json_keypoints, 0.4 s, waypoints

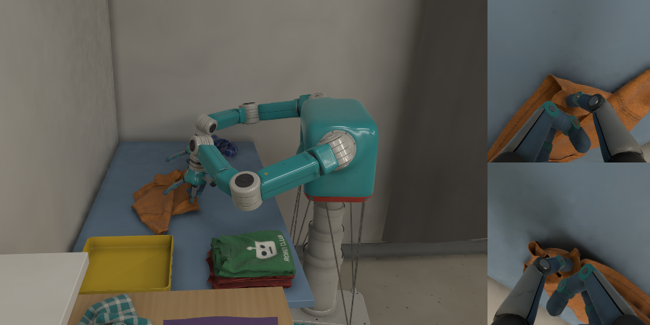R 592 -69 48, 33 7 -94, -21 98 0, 1, tips 0 -2 120, -17 0 79, 0 12 124, -98 0 106. L 531 198 49, 17 4 -99, -21 98 0, 2, tips 0 4 121, -17 0 79, 0 -11 123, -98 0 106. Base. Camera 262 1585 786, 6 -92 -38, -100 -8 4
{"right": {"points": [552.8, -77.8, 161.0, 594.6, -79.6, 48.1, 590.2, -59.4, 48.0], "thumb": [0.0, -2.4, 119.6], "index": [-17.3, 0.0, 78.9], "middle": [0.0, 11.7, 123.9], "ring": [-98.0, 0.0, 106.5]}, "left": {"points": [511.1, 194.1, 166.8, 528.7, 209.3, 48.6, 533.4, 187.6, 48.6], "thumb": [0.0, 4.4, 120.8], "index": [-17.1, 0.0, 79.4], "middle": [0.0, -11.1, 123.3], "ring": [-98.0, 0.0, 106.4]}, "base": [0.0, 0.0, 0.000]}

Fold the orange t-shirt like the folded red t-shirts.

{"right": {"points": [535.1, -77.0, 213.1, 574.0, -79.1, 99.2, 569.8, -59.6, 99.1], "thumb": [0.0, -0.2, 118.0], "index": [-17.3, 0.0, 79.5], "middle": [0.0, 1.1, 118.7], "ring": [-97.8, 0.0, 106.4]}, "left": {"points": [494.1, 195.8, 217.5, 510.4, 209.3, 99.0, 514.6, 189.7, 99.0], "thumb": [0.0, 0.3, 118.0], "index": [-17.3, 0.0, 79.5], "middle": [0.0, -1.0, 118.3], "ring": [-98.3, 0.0, 106.1]}}
